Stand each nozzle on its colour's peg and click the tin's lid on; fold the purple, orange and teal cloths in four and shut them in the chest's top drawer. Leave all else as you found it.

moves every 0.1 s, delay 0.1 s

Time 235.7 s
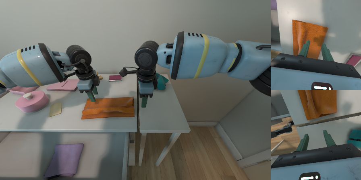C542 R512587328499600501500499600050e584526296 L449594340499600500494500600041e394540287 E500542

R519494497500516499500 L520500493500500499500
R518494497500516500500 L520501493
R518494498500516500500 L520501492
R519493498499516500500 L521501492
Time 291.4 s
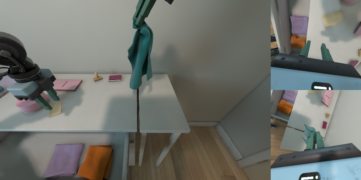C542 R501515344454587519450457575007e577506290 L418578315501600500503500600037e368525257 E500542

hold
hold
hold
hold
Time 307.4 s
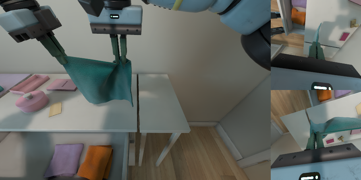C542 R490537322499600507400499502007e558507291 L446537324521598504501495600003e385516273 E500542

hold
hold
hold
hold
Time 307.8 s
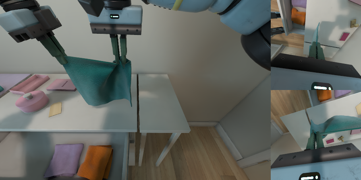C542 R490537322499600507400499502007e558507291 L446537324521598504501495600003e385516273 E500542

hold
hold
hold
hold
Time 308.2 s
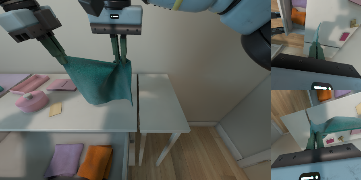C542 R490537322499600507400499502007e558507291 L446537324521598504501495600003e385516273 E500542

hold
hold
hold
hold
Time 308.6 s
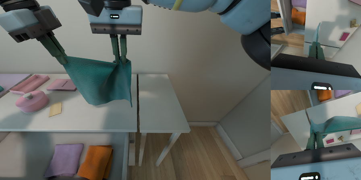C542 R490537322499600507400499502007e558507291 L446537324521598504501495600003e385516273 E500542

hold
hold
hold
hold
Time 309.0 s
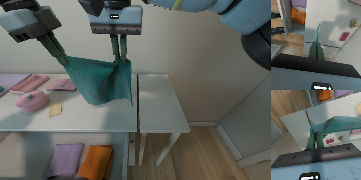C542 R490537322499600507400499502007e558507291 L446537324521598504501495600003e385516273 E500542

hold
hold
hold
R503501502501500499500 L502495502502499502500
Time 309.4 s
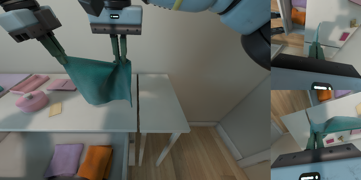C542 R490537322499600507400499502007e558507291 L446537324521598504501495600003e385516273 E500542

R504503503502500499500e505498499 L506490503503498504500
R506504503503499499500e507497499 L510485504505498507500
R505504503503498499500 L514482505506498508500
R505505504503498499500 L516480505507498508500
